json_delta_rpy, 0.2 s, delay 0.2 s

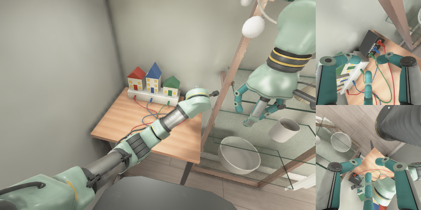R 409 -181 331, 0 -1 -100, -14 99 -1, 40, tips 0 -28 146, 24 14 146, -24 14 147. L 665 -57 143, 77 -4 -64, -36 -85 -38, 40, tips 0 28 132, 24 -14 133, -24 -14 133. Base. Head 12 43. Camera 107 15 611, 71 15 -69, 21 -98 0

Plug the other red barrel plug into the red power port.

{"done": true}
